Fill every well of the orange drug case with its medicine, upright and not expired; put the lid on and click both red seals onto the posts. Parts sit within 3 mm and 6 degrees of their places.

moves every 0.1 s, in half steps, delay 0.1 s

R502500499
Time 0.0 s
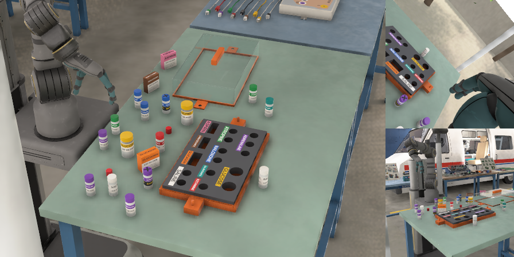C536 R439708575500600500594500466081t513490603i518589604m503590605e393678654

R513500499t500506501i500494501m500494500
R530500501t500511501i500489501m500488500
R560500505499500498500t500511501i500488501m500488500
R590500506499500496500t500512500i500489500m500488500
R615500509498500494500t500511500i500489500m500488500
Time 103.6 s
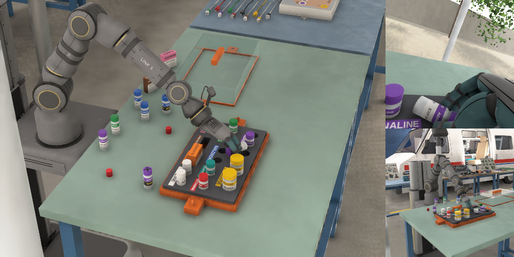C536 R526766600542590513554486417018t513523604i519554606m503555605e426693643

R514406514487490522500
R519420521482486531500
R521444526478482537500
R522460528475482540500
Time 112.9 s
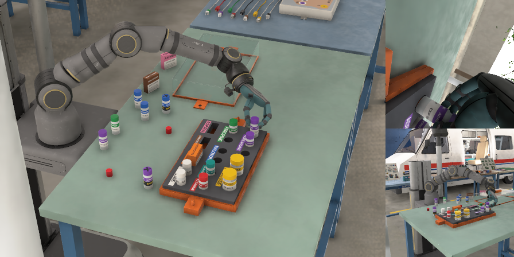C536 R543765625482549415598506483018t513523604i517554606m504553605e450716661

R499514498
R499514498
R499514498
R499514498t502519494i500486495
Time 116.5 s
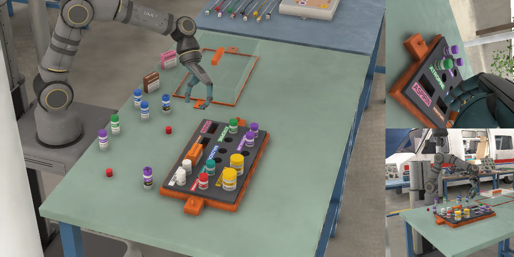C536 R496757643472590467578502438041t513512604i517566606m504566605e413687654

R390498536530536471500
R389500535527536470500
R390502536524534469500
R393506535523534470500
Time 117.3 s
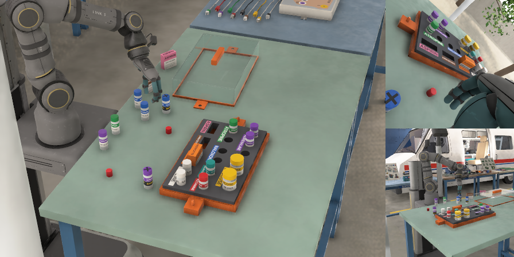C536 R464759655497600498553500415041t513512604i517566606m504566605e383686642

R486510503
R496504500502502499500
hold
hold
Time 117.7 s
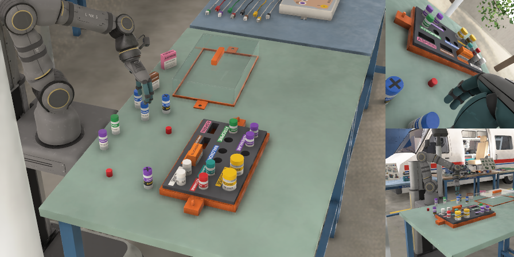C536 R461761656500600500550500413041t513512604i517566606m504566605e381687641

hold
hold
hold
R504500499
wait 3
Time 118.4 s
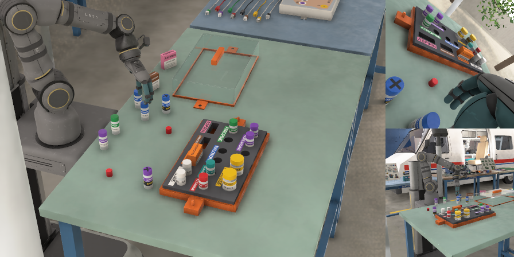C536 R461761656500600500550500413041t513512604i517566606m504566605e382686641

hold
R502514499t500505500i500495500m500495500
R503530501
R502540499t500505500i500494500m500495500
R502540499t500504500i500494500m500495500
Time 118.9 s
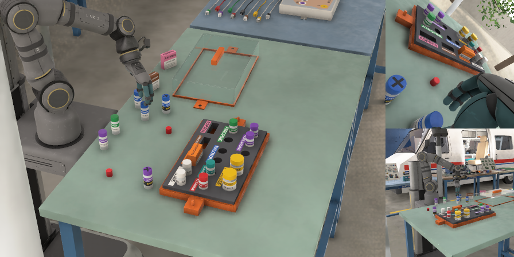C536 R462764656500600500550500413032t513517604i517561606m504562605e383686642

R499528498t500503500i500494500m500495500
Rt500503500i500494500m500495500
Rt500504500i500494500m500495500
Ri500494500m500495500
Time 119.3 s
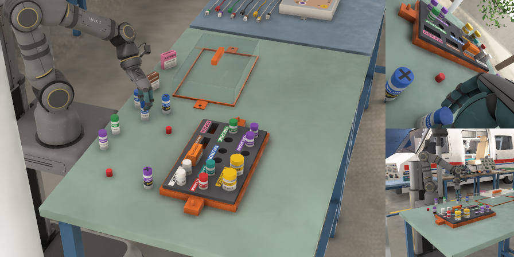C536 R462768656500600500550500413023t513520604i517554606m504556605e385686643

Rt500504500i500493499m500495500
Rt500499500i500499499m500495500
Rm500495500
Rt500505499i500496499m500499499
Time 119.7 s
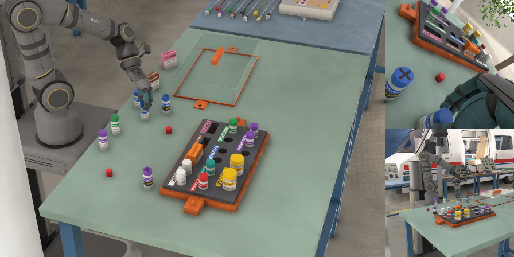C536 R462768656500600500550500413020t513519605i517552605m504551606e385686643

Rt501513497i500491498m500499499
Rt501514497
Rt501515496i500491497m500497498
Ri499490496m500496498
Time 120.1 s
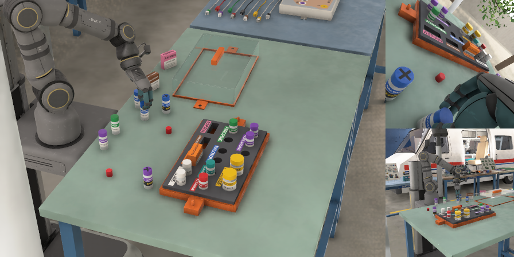C536 R462768656500600500550500413017t513521604i518551606m504552605e385686643

R502490499t501515496i499489496
R502470499t502515496
R506440493
R513410484500496500500t502516496i499489496m500495498
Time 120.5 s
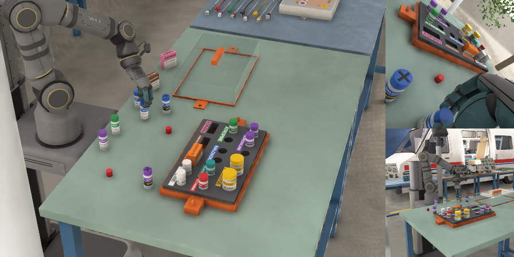C536 R462764656500600500550500413017t512521604i518551605m504551605e383686642

R531400464500492500500
R553406438500484500500t503517496i499488496
R576430413500480500500
R590456394500476500500t503517495
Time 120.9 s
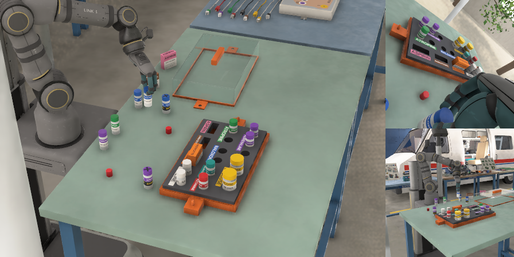C536 R468750649500600501556501417017t513522604i518551606m503551605e380687641

R596478388500474500500t502519494i499486495e540492504
R599490384497472499500m500495498e553490505
R601498384499472498500
R601500384499472498500i500485494
